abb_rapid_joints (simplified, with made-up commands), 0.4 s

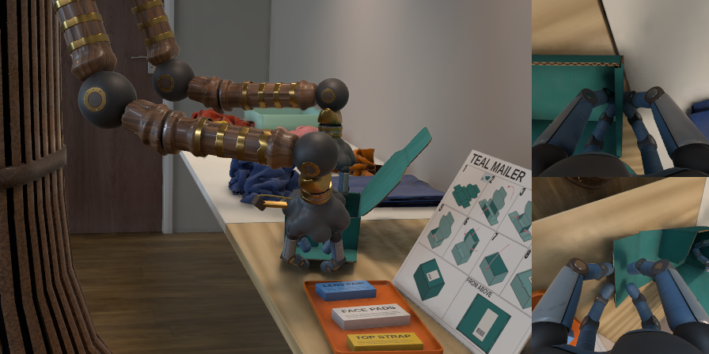R joints 30 18 -22 69 41 -92 -55, 642 -226 835, -1 57 -82, 71 59 40, 40, tips 0 -30 179, 30 0 179, 0 29 179, -30 0 179. L joints 7 14 -18 81 6 -94 -33, 639 163 835, 0 -3 -100, -72 70 -2, 10, tips 0 16 177, 14 -1 177, 2 -14 177, -14 2 176. Torso joints 576. Base. Camera 738 -1822 1323, -12 97 -20, 99 13 3
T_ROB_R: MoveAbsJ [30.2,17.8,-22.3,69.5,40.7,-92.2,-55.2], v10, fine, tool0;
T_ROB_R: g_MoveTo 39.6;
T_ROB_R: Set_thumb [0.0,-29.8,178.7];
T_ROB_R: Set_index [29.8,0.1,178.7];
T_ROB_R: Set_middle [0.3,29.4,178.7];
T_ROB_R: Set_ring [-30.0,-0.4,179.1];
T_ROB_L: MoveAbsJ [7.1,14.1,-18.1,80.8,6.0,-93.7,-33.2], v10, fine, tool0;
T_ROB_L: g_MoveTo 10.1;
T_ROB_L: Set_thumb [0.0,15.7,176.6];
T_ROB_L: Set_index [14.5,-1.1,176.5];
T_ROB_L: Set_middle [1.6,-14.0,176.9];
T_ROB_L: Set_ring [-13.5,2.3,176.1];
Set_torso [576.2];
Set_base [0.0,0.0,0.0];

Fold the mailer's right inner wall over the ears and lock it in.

T_ROB_R: MoveAbsJ [28.3,16.1,-24.0,76.1,36.3,-93.5,-49.2], v80, fine, tool0;
T_ROB_R: g_MoveTo 39.9;
T_ROB_R: Set_thumb [0.0,-29.5,178.8];
T_ROB_R: Set_index [29.4,0.1,178.8];
T_ROB_R: Set_middle [-0.2,29.2,178.8];
T_ROB_R: Set_ring [-29.9,-0.5,179.1];
T_ROB_L: MoveAbsJ [7.0,14.1,-18.1,79.9,6.3,-93.0,-33.1], v10, fine, tool0;
T_ROB_L: g_MoveTo 0.0;
T_ROB_L: Set_thumb [4.0,-4.4,164.4];
T_ROB_L: Set_index [-10.3,13.9,159.2];
T_ROB_L: Set_middle [-14.3,11.1,158.9];
T_ROB_L: Set_ring [6.7,-14.5,162.1];
Set_base [-0.1,0.2,0.0];
